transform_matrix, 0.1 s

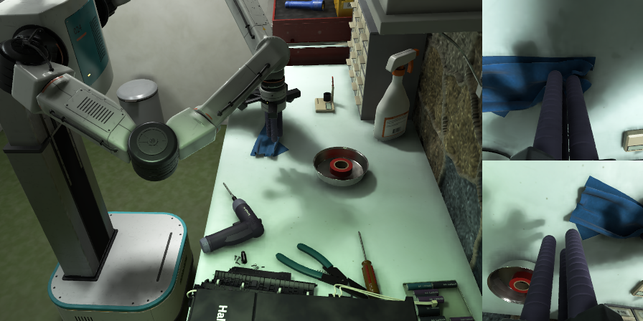R 639 -85 93, 0 0 -100, -87 50 0, 16. L 622 87 19, 0 0 -100, 0 100 0, 9. Camera 690 -1130 808, -12 79 -61, 99 9 -7
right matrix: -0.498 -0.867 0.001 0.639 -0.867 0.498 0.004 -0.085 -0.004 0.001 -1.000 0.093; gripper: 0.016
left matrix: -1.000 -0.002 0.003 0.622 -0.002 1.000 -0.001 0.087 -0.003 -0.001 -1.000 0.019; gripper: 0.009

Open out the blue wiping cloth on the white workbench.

right matrix: -0.498 -0.867 0.001 0.642 -0.867 0.498 0.004 -0.086 -0.004 0.001 -1.000 0.092
left matrix: -1.000 -0.002 0.003 0.623 -0.002 1.000 -0.001 0.087 -0.003 -0.001 -1.000 0.019; gripper: 0.004
